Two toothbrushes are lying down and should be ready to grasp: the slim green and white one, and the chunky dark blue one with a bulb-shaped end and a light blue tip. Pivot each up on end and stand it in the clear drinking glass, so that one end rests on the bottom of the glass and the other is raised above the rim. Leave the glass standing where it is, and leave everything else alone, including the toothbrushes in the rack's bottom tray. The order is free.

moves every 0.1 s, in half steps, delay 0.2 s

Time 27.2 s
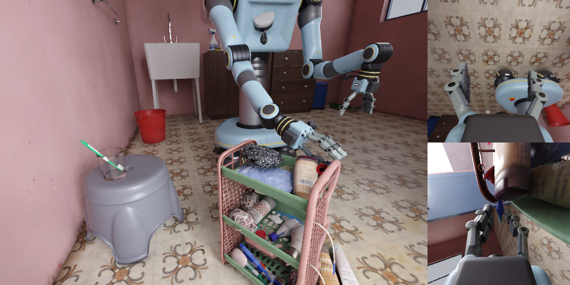C521 R576556362554535423481594529019e525489467 L643546449496598517402500479104e629503517

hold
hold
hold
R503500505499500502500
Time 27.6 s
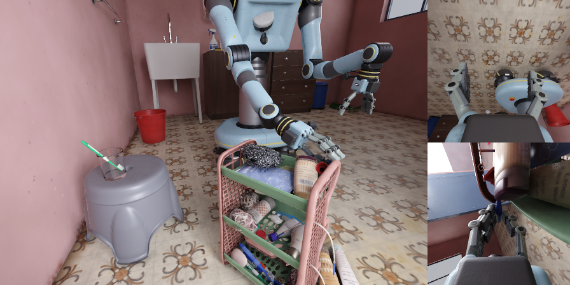C521 R576556362554535423481594529012e525489467 L643546449496598517402500479104e629503517

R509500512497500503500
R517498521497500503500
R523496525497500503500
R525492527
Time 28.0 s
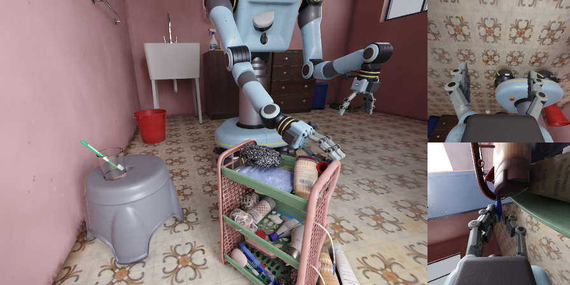C521 R577556363553534423479594528012e525490469 L643546449496598517402500479104e629503517

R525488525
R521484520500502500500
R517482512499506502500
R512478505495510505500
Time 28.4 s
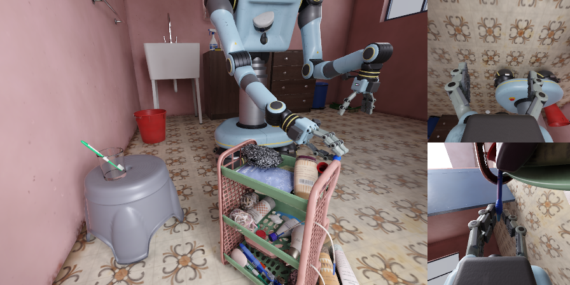C521 R582554369553534422478594527013e527494477 L643546449496598517402500479104e629503517

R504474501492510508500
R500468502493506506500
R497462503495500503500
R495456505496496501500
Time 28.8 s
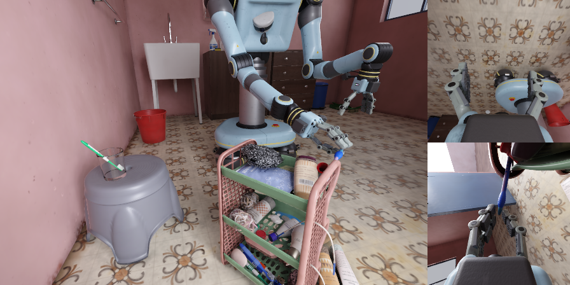C521 R584550370547534418476594525013e531496483 L643546449496598517402500479104e629503517

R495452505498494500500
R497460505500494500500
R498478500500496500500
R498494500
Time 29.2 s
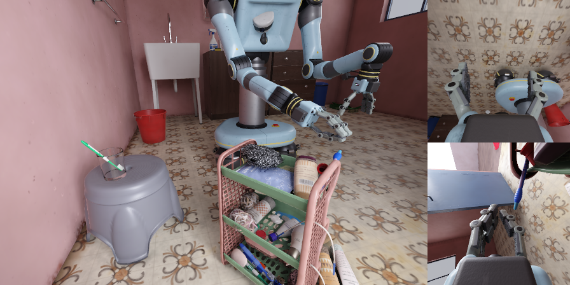C521 R583541371548533419474594522004e530499489 L643546449496598517402500479104e629503517

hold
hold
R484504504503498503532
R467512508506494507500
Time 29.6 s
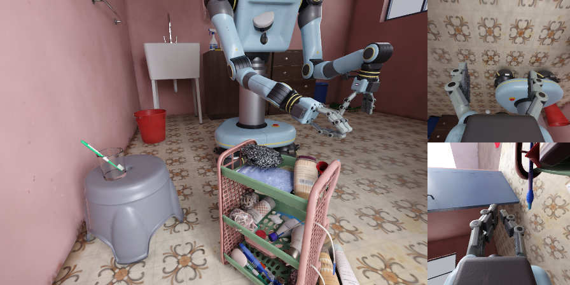C521 R583540371549533420474594522004e530499490 L643546449496598517402500479104e629503517

R457524508506490509500
R459534508508490508500
R474546504508490508500
R491550498506492509500
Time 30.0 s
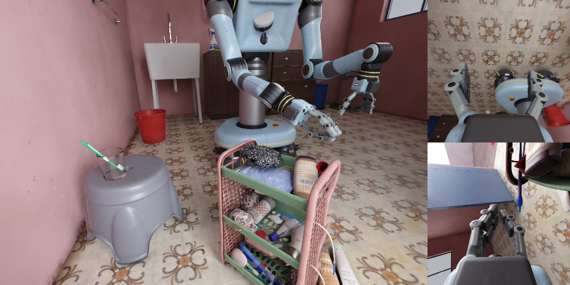C521 R576543372552538423468592525004e526501490 L643546449496598517402500479104e629503517

R503546489506494507500
R508536484505496505500
R510524483
R509514486
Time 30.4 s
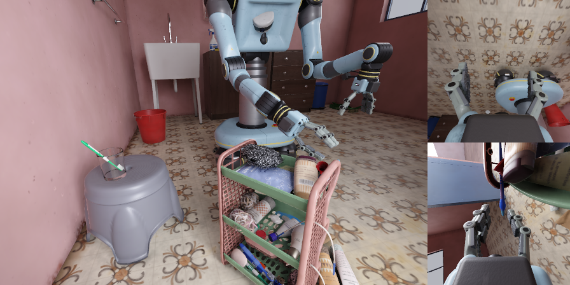C521 R575553371554545428462589527036e523499485 L643546449496598517402500479104e629503517

hold
hold
R500500500
hold
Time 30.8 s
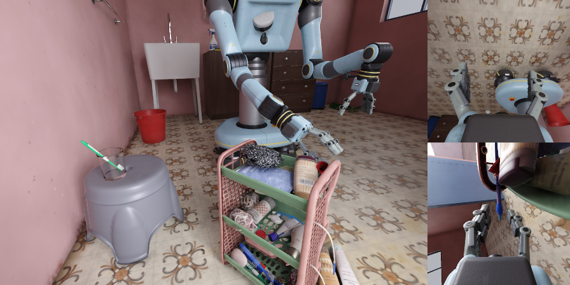C521 R576556368553546429461588528036e524496478 L643546449496598517402500479104e629503517

hold
R503500495
R506504490
R509506487498498500500
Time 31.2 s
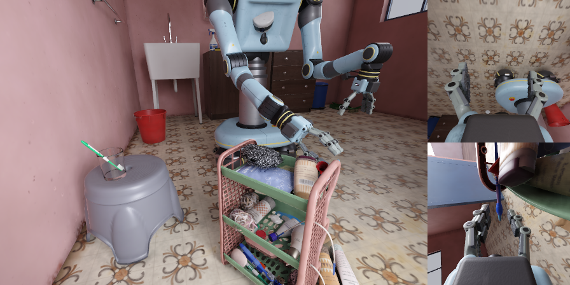C521 R576556368553546429461588528036e524496478 L643546449496598517402500479104e629503517

R509508486
R507506486
R506506490
hold
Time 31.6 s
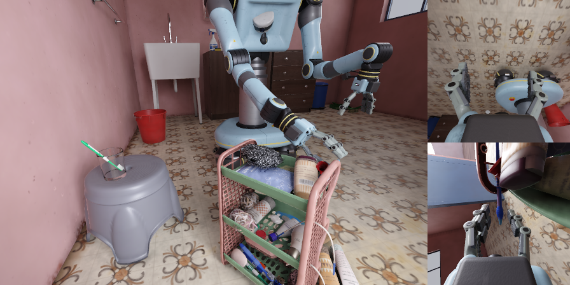C521 R578558365554545429461588526036e525492473 L643546449496598517402500479104e629503517

R501500498
hold
R500498500500500500464
hold
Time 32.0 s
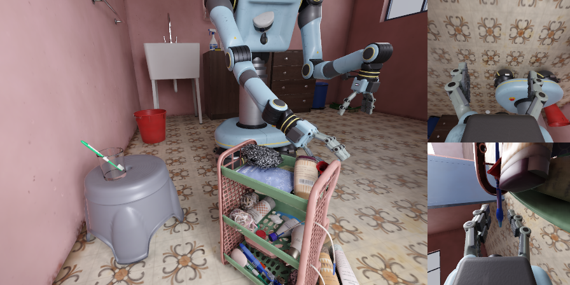C521 R579558364554545429461588526036e526490469 L643546449496598517402500479104e629503517

hold
hold
hold
hold
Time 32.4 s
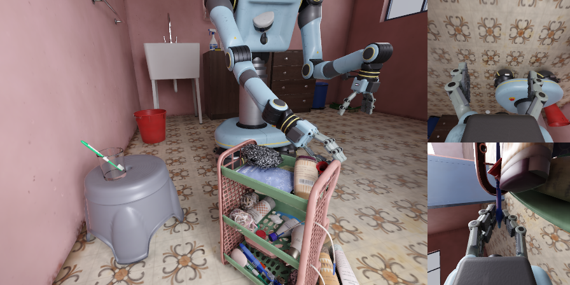C521 R579558364554545429461588526012e526490469 L643546449496598517402500479104e629503517

hold
hold
R505494503505500495500
R508488506510500491500
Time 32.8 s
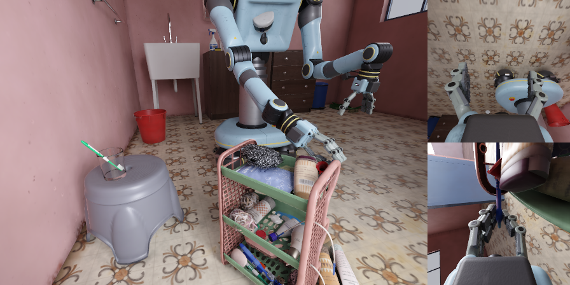C521 R579558364554545429461588526011e526490469 L643546449496598517402500479104e629503517

R513482509512500489500
R517478512510500489500
R516478508505502495500
R514476505500506500500
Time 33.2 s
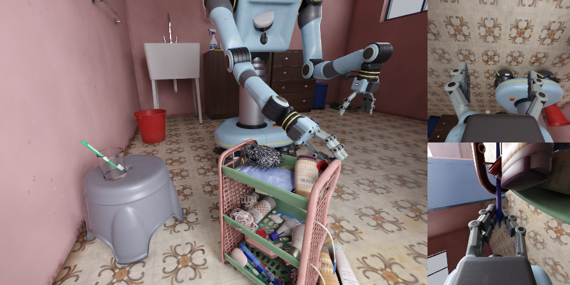C521 R580556366556547432466588533011e526491471 L643546449496598517402500479104e629503517

R509476502495508503500
R502474501491508506500
R500460500491502506500
R499448502493496504500
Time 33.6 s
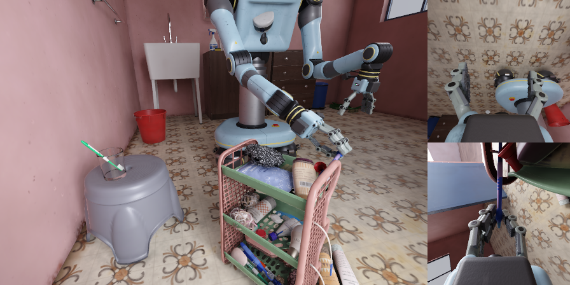C521 R582552367553547429468588535011e528494476 L643546449496598517402500479104e629503517

R497446503495492503500
R496448501495492503500
R498462499
R500470498490496502500
